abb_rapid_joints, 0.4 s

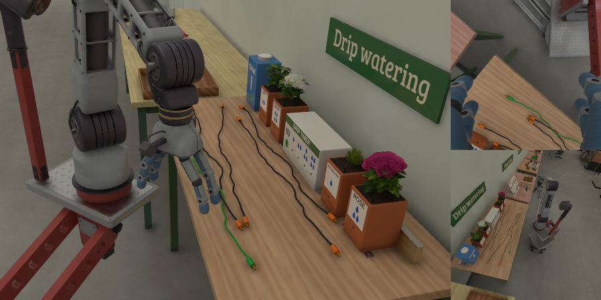R joints 115 8 104 0 67 155, 83 -420 301, 0 0 -100, 0 100 0, 126, tips 18 -74 147, 18 74 147, -18 74 147, -18 -74 147. Torso joints 418. Base. Camera -491 -859 777, 76 45 -47, 52 -85 4
MoveAbsJ [115.0,8.3,104.4,0.1,67.3,154.9], vmax, fine, tool0;
g_MoveTo 126.1;
Set_thumb [18.4,-73.8,146.7];
Set_index [18.4,73.6,146.7];
Set_middle [-18.4,73.6,146.7];
Set_ring [-18.4,-73.6,146.7];
Set_torso [417.8];
Set_base [0.0,0.0,0.0];

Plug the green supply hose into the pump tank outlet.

MoveAbsJ [116.9,9.2,103.0,0.0,67.8,153.1], vmax, fine, tool0;
Set_torso [376.9];
Set_base [-0.2,-0.2,0.0];
